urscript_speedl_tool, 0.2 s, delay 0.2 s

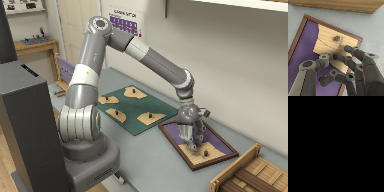R 214 686 833, 21 93 -31, -76 -4 -65, 11, tips 0 -21 176, 30 33 178, 0 13 174, -30 -25 119. Camera 733, -1 48 88, 100 1 0

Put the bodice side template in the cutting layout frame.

speedl(in_tool([0.000, 0.000, 0.000, 0.00, 0.00, 0.00]), a=5)
rq_move(215)
set_thumb([0.000, -0.113, 0.024])
set_index([0.000, 0.000, 0.000])
set_middle([0.000, 0.097, 0.024])
set_ring([0.000, 0.000, 0.000])
